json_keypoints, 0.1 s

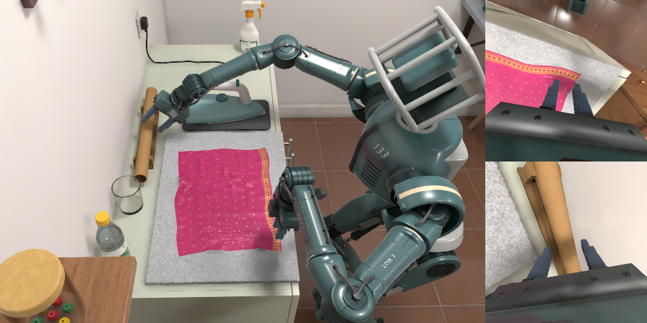R 752 -265 69, 70 2 -72, 71 2 70, 56. L 372 159 71, 15 1 -99, -9 100 0, 26. Base. Camera 488 821 1063, -2 -68 -74, -100 2 1
{"right": {"points": [668.6, -267.4, 155.0, 725.3, -266.0, 42.6, 779.6, -264.6, 95.7]}, "left": {"points": [354.1, 157.7, 189.6, 369.9, 182.1, 70.9, 374.0, 136.0, 71.0]}, "base": [0.0, 0.0, 0.000]}

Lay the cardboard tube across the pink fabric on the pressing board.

{"right": {"points": [681.5, -266.7, 142.8, 738.4, -265.3, 30.6, 792.6, -263.9, 83.8]}, "base": [-0.1, 0.0, 0.000]}
